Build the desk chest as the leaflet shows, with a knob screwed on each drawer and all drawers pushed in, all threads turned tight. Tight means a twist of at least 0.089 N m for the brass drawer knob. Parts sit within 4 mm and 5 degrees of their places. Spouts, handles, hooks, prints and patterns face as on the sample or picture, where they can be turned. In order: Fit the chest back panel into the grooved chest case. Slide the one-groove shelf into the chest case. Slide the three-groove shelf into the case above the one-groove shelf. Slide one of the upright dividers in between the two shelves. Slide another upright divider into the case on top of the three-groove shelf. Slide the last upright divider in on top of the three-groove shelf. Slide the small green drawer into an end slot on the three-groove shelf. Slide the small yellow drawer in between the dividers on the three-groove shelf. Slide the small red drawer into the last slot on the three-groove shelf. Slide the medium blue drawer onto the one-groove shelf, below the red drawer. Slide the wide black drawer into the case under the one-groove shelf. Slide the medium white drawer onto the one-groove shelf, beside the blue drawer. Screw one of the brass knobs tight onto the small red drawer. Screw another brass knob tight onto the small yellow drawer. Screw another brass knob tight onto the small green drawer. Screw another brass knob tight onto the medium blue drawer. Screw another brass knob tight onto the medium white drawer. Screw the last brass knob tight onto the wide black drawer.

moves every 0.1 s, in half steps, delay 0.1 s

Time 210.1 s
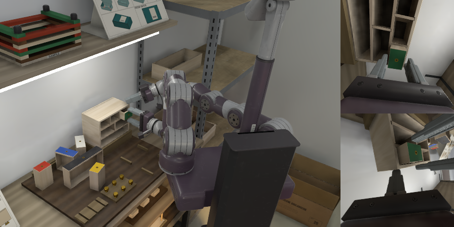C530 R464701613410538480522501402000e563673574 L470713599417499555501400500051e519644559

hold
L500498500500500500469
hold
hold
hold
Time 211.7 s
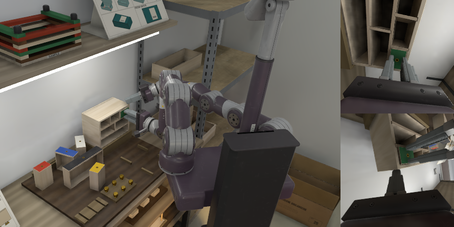C530 R464701613410538480522501402000e563673574 L465713601416501555500400501035e516644558

L476508426478502470500
L476510426477500467500
L480510427477498465500
L481508428479498466500
L483506431480498464500
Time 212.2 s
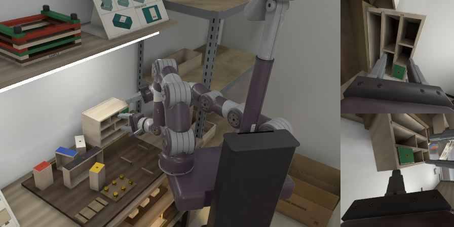C530 R464701613410538480522501402000e563673574 L461715584422532553474405519053e509628547

L486506434481498462500
L487506435483496463500
L489506437487496462500
L491504442490496461500
L493502443490494460500
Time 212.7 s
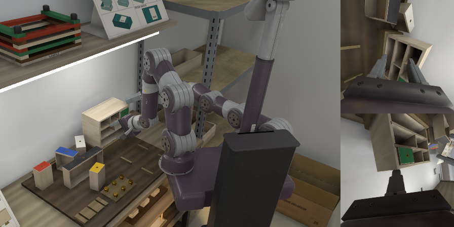C530 R464701613410538480522501402000e563673574 L457717567436563545445422531053e501612530

L493502441490492461500
L492502439487492462500
L492504434481490467500
L489504431475490471500
L490504434473490472500
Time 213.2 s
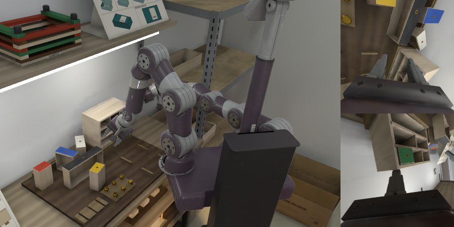C530 R464701613410538480522501402000e563673574 L454718551459585534421449534053e498604516

L492506434473490472500
L492510434473492470500
L487514430476492469500
L482522426479492466500
L480532425485490468500
